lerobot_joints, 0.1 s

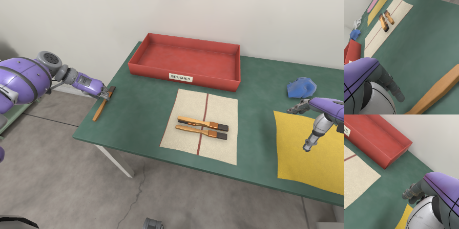R joints 116 82 -108 130 52 -53 54, 432 -272 183, 0 0 -100, 99 14 0, 96, tips 15 -12 123, 21 106 124, 4 106 125, -13 107 122. L joints 59 58 -42 52 110 -73 -118, 488 438 35, 28 2 -96, -6 100 0, 19, tips 14 -23 124, 15 -70 125, 6 -44 74, -10 -40 66. Torso joints 471. Base. Head 15 55. Camera 137 19 549, 55 15 -82, 26 -97 0
{"right_j1.pos": 115.7, "right_j2.pos": 81.5, "right_j3.pos": -108.3, "right_j4.pos": 130.2, "right_j5.pos": 51.7, "right_j6.pos": -53.3, "right_j7.pos": 54.1, "right_grip.pos": 100, "right_thumb_x.pos": 15.0, "right_thumb_y.pos": -12.0, "right_thumb_z.pos": 123.1, "right_index_x.pos": 21.1, "right_index_y.pos": 105.6, "right_index_z.pos": 124.2, "right_middle_x.pos": 4.0, "right_middle_y.pos": 106.3, "right_middle_z.pos": 125.3, "right_ring_x.pos": -12.5, "right_ring_y.pos": 106.7, "right_ring_z.pos": 121.6, "left_j1.pos": 58.9, "left_j2.pos": 57.7, "left_j3.pos": -41.7, "left_j4.pos": 52.4, "left_j5.pos": 110.5, "left_j6.pos": -72.8, "left_j7.pos": -117.6, "left_grip.pos": 20, "left_thumb_x.pos": 14.5, "left_thumb_y.pos": -23.0, "left_thumb_z.pos": 124.2, "left_index_x.pos": 15.5, "left_index_y.pos": -70.2, "left_index_z.pos": 125.3, "left_middle_x.pos": 5.8, "left_middle_y.pos": -43.5, "left_middle_z.pos": 74.1, "left_ring_x.pos": -9.8, "left_ring_y.pos": -40.3, "left_ring_z.pos": 66.2, "t1.pos": 470.9, "forward.pos": 0.0, "left.pos": 0.0, "turn_left.pos": 0.0, "pan.pos": 15.0, "tilt.pos": 55.1}

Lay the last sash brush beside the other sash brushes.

{"right_j1.pos": 115.7, "right_j2.pos": 81.5, "right_j3.pos": -108.3, "right_j4.pos": 130.2, "right_j5.pos": 51.7, "right_j6.pos": -53.3, "right_j7.pos": 54.1, "right_grip.pos": 100, "right_thumb_x.pos": 14.9, "right_thumb_y.pos": -12.0, "right_thumb_z.pos": 123.1, "right_index_x.pos": 21.1, "right_index_y.pos": 105.6, "right_index_z.pos": 124.3, "right_middle_x.pos": 3.9, "right_middle_y.pos": 106.3, "right_middle_z.pos": 125.3, "right_ring_x.pos": -12.6, "right_ring_y.pos": 106.7, "right_ring_z.pos": 121.6, "left_j1.pos": 58.7, "left_j2.pos": 56.4, "left_j3.pos": -41.6, "left_j4.pos": 50.2, "left_j5.pos": 110.1, "left_j6.pos": -72.5, "left_j7.pos": -119.3, "left_grip.pos": 20, "left_thumb_x.pos": 14.6, "left_thumb_y.pos": -22.9, "left_thumb_z.pos": 124.2, "left_index_x.pos": 14.4, "left_index_y.pos": -70.4, "left_index_z.pos": 125.2, "left_middle_x.pos": 5.7, "left_middle_y.pos": -43.5, "left_middle_z.pos": 74.1, "left_ring_x.pos": -9.9, "left_ring_y.pos": -40.3, "left_ring_z.pos": 66.3, "t1.pos": 470.9, "forward.pos": 0.0, "left.pos": 0.1, "turn_left.pos": 0.0, "pan.pos": 15.0, "tilt.pos": 55.1}
